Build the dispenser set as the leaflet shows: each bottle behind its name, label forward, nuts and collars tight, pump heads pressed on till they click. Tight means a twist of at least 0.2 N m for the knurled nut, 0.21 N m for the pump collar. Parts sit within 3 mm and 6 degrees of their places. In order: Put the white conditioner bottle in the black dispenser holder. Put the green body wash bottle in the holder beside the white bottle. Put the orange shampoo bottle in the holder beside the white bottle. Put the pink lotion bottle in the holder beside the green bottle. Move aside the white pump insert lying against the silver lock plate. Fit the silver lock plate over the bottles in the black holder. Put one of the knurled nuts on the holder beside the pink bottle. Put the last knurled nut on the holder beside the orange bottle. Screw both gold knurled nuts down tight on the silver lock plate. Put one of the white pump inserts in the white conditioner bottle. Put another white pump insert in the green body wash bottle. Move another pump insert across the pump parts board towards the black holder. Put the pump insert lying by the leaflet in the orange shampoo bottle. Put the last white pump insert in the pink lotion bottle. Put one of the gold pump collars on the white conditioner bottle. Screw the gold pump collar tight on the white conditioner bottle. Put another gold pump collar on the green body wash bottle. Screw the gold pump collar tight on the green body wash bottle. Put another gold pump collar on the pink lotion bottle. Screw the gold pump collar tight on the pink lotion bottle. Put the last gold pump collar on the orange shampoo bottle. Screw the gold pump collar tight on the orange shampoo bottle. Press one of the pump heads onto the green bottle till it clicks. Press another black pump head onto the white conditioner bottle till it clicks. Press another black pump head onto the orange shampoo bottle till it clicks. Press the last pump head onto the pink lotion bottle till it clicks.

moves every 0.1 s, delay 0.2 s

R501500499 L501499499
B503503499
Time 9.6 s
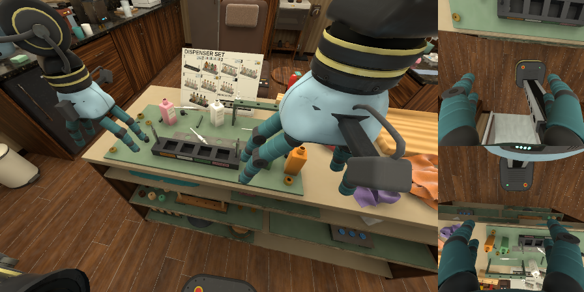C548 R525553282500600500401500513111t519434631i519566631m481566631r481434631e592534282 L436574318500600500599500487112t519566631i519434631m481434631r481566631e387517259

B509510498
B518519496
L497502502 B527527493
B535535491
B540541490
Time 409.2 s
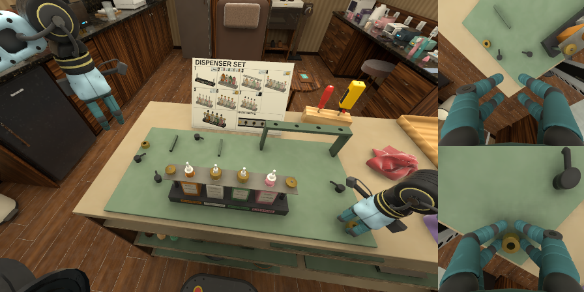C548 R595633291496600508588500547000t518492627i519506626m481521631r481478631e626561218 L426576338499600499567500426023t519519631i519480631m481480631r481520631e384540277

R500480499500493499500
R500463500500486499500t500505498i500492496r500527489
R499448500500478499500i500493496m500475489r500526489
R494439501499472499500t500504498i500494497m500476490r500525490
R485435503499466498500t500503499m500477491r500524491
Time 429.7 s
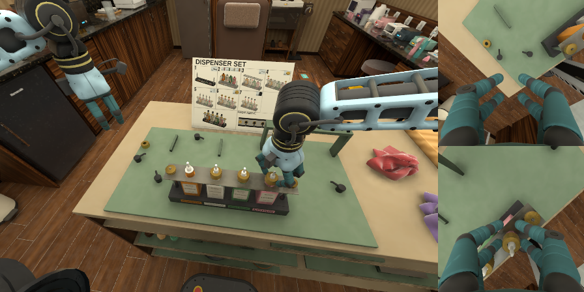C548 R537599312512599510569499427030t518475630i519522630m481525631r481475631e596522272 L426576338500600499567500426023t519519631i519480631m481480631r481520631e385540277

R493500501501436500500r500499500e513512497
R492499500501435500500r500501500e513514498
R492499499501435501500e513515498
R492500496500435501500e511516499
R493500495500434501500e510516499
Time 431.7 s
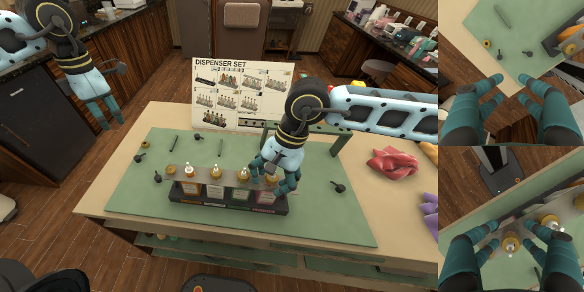C548 R531599305491599487419500558040t518472631i519528631m481528631r481472631e603540275 L426576338500600499567500426023t519519631i519480631m481480631r481520631e384540277

hold
R501500499501501500500t500511500i500488500m500488500r500512500
R501500499501503500500
R500500500501513500500t500503500i500498500m500498500r500502500e500495498
R498500501501526500500t500502499i500494498m500493498r500508497
R497500504500542500500t500507497i500486494m500483494r500517493
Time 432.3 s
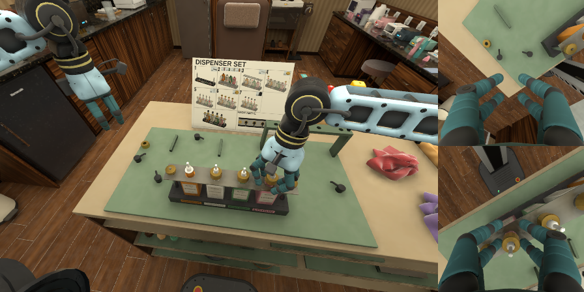C548 R531599305490599488424500564024t518480631i519520631m481523631r481477632e604540275 L426576338500600499567500426023t519519631i519480631m481480631r481520631e384540277

R497500505500554500500t500514494i500476489m500474489r500527488
R498500507500561500500t500512495m500474489e502491494
R499500507500564500500i500490495m500474489
R500499508500565500500t500503499i500496499
R502499507500566500500
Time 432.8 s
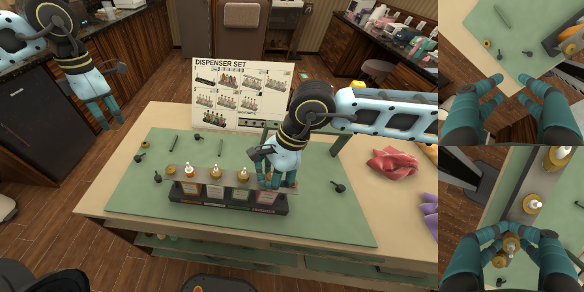C548 R530599308485599498485500599000t518490626i519502624m481521631r481479631e605537272 L426576338500600499567500426023t519519631i519480631m481480631r481520631e384540277

R503500507501566500500i500496498e497486496
R505500506501566500500e495484497
R506499505501565500500e492484499
R507499505500565500500e492486500
R509500503500565500500e490486501
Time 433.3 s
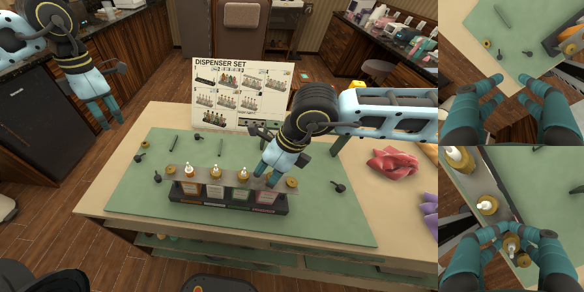C548 R531599312490599511573500568000t518490627i519503624m481521631r481479631e604531271 L426576338500600499567500426023t519519631i519480631m481480631r481520631e384540277

R510500502500566500500e489486502
R510499499501566499500e488485502
R509499497500565499500e487486503
R509499496500565500500e486487503
R508500495500564500500
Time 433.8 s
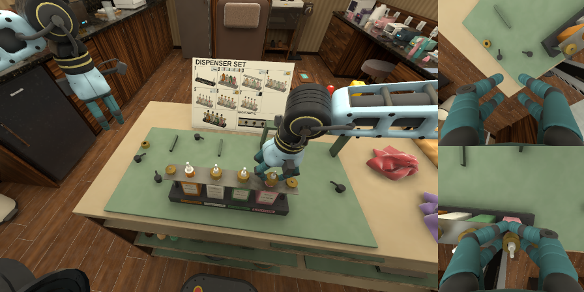C548 R535600313503599515598500479000t518490627i519503624m481521631r481479631e599525271 L426576338500600499567500426023t519519631i519480631m481480631r481520631e384540277

R507500495501556500500
R505500495500545499500
R503499496500528499500
R502499497
hold
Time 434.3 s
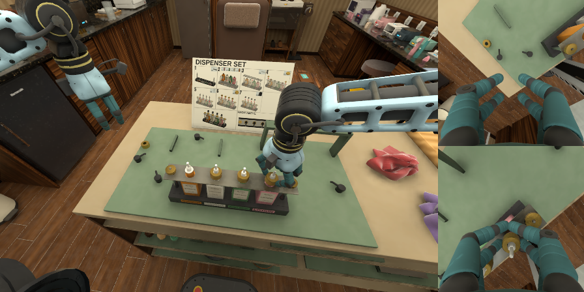C548 R538600311513599508556500417000t518490627i519503624m481521631r481479631e595521272 L426576338500600499567500426023t519519631i519480631m481480631r481520631e385540277

hold
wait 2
Rt500502499i500498499m500477490r500524490
R500499499501497501500t500494502i500508503m500487495r500513495
R499499500501486501500t500485504i500520506m500501499r500499499
R498499502500474501500t500482504i500524506m500507500r500493500
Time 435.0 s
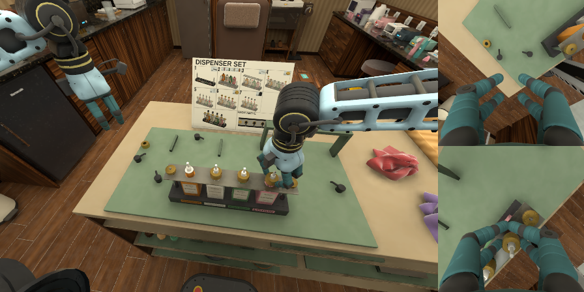C548 R538600311513599508554500416000t518489627i519504625m481521631r481479631e595521272 L426576338500600499567500426023t519519631i519480631m481480631r481520631e385540277

R496499503500458500500i500519504m500507500r500492500e507506499
R495499503500446500500t500494501m500506501r500493501e509508498
R493499502500439500500m500503501r500497501e511509497
R493500501500436500500m500501500
R492500500500435501500
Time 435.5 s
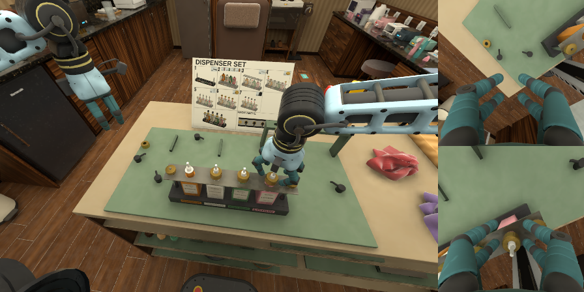C548 R536599312506599514592500462040t518471631i519528631m481529631r481471631e598524272 L426576338500600499567500426023t519519631i519480631m481480631r481520631e385540277

R492500499501435501500r500501500
R492500497500435501500e511515499
R493500495500435501500e509513499
R494499493500435501500
R495499492500435500500
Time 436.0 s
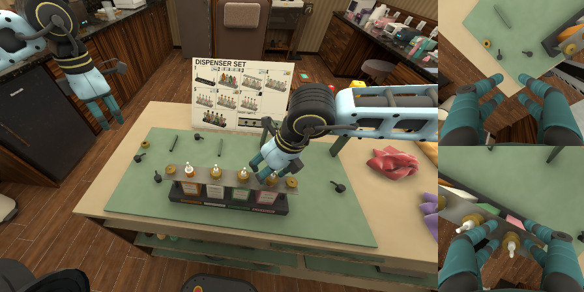C548 R531599312492599512584500554041t518471631i519528631m481529631r481471631e603530271 L426576338500600499567500426023t519519631i519480631m481480631r481520631e384540277

R496499491500435500500
R497500491500434501500e502514505
R499500490500434501500e500511505
R501500490500434501500e498510506
R503500490500435500500e497510507
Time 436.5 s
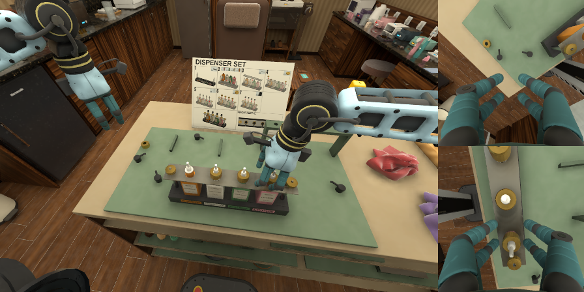C548 R530599309485599500503500600041t518471631i519528631m481529631r481471631e605536272 L426576338500600499567500426023t519519631i519480631m481480631r481520631e384540277

R504500491500437500500e497509507
R505500493500445500500e496507507
R505500494500456500500e497505505
R503500496500472500500
hold
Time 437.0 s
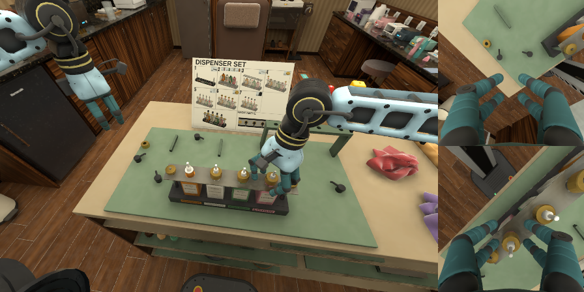C548 R531600305490599489426500567041t518471631i519528631m481529631r481471631e604539275 L426576338500600499567500426023t519519631i519480631m481480631r481520631e384540277

hold
hold
hold
Rt500506500i500495500m500495500r500506500
R500499499499503501500t500512500i500488500m500488500r500512500
R499499500499513501500t500511500
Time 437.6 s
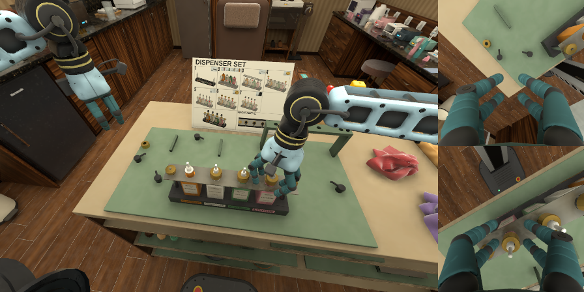C548 R531599305491599488419500558038t518473631i519528631m481528631r481472631e603540275 L426576338500600499567500426023t519519631i519480631m481480631r481520631e384540277

R498500501500526501500t500502499i500496499m500496499r500505499
R498500503500542500500t500504497i500492496m500489496r500512495
R497500505500554500500t500510495i500484493m500480492r500522491e504492493
R497500506500562500500t500514494i500479490m500474489r500526488e503489493
R498499507501564500500t500509496i500485493e502488493
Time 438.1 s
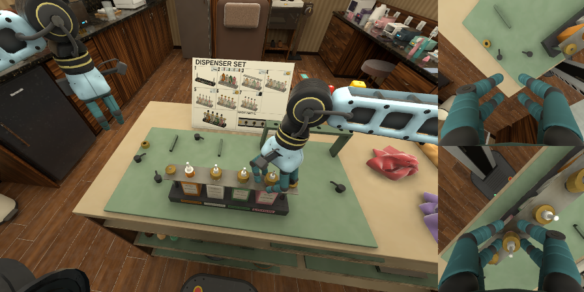C548 R530600306486599492450500587010t518486628i519512628m481522631r481479631e604539274 L426576338500600499567500426023t519519631i519480631m481480631r481520631e384540277

R500499508501565500500t500504499i500493497e501489494
R502499508500565500500i500495498e500489495
R504499507500566500500t500503499e498488496
R505499506500565500500e496487498
R506500505501565500500e494486499
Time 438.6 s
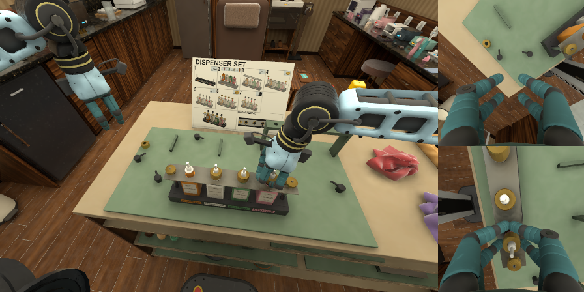C548 R530600310486599506542500591000t518491627i519504624m481522631r481480631e605534271 L426576338500600499567500426023t519519631i519480631m481480631r481520631e384540277

R507500504501565500500e492485500
R508500503500566500500e490485501
R509499502500566500500e488485502
R510499500500566500500e487486503
R510499498500565499500e487486503
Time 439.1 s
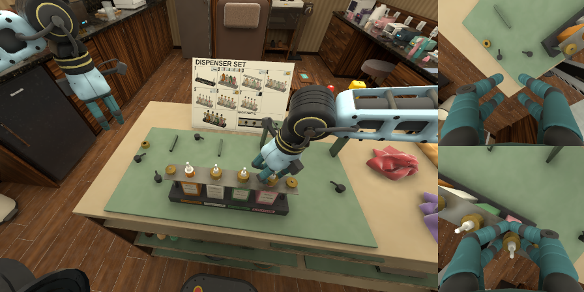C548 R533600313497599515598500517000t518492626i519504625m481522631r481480631e601528271 L426576338500600499567500426023t519519631i519480631m481480631r481520631e384540277

R509499496500565499500e486487504
R508499494500564499500e486488504
R507499494501556499500e488490503
R505500494501545500500e490492502
R503499496500528500500
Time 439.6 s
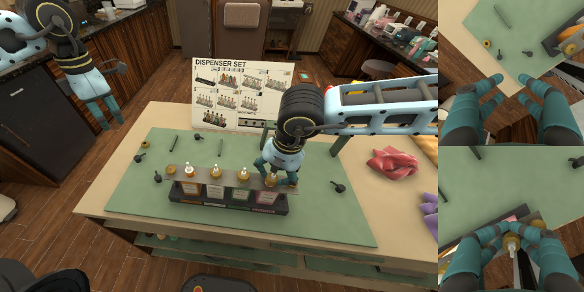C548 R537600312511599511572500431000t518492626i519504625m481522631r481480631e596522272 L426576338500600499567500426023t519519631i519480631m481480631r481520631e385540277

hold
hold
hold
hold
R501499499501499500500t500501500i500497499m500478491r500522491
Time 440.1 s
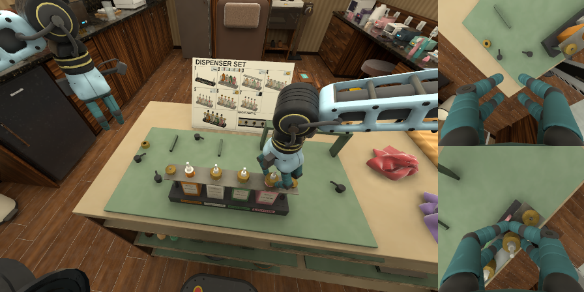C548 R538600311513599508553500415000t518492626i519504625m481522631r481480631e595521272 L426576338500600499567500426023t519519631i519480631m481480631r481520631e384540277

R501499499501496500500t500493502i500508503m500489496r500511496
R500499500500487500500t500484504i500520506m500502500r500497500
R499499501500474500500t500482504i500524506m500507501r500492501
R497500503500458500500m500507501r500491501
R495500503500446501500m500506500r500493500
R493500503500439501500m500502500r500497500e512511497
